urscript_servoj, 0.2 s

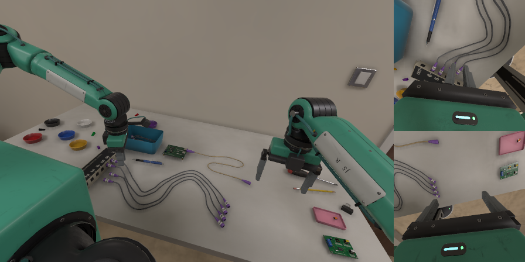R joints 105 81 -88 112 -81 105 -148, 461 -470 987, 0 0 -100, 0 -100 0, 110. L joints 115 24 -112 119 105 -69 26, 449 45 893, 1 -1 -100, -88 -47 0, 19. Torso joints 517. Base. Camera 15 -333 1346, 84 22 -50, 31 -95 10
servoj([1.8334, 1.4224, -1.5301, 1.9633, -1.4172, 1.8319, -2.5791]) # right
rq_move(0) # right
servoj([2.0032, 0.4176, -1.9601, 2.0734, 1.8277, -1.2071, 0.4504]) # left
rq_move(212) # left
set_torso([0.517])
set_base([0.000, 0.000, 0.0000])

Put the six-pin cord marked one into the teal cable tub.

servoj([1.8361, 1.4215, -1.5279, 1.9636, -1.4147, 1.8353, -2.5772]) # right
servoj([2.0015, 0.2837, -1.9516, 1.9731, 1.8660, -1.1888, 0.7423]) # left
set_torso([0.516])
set_base([0.000, 0.000, -0.0003])
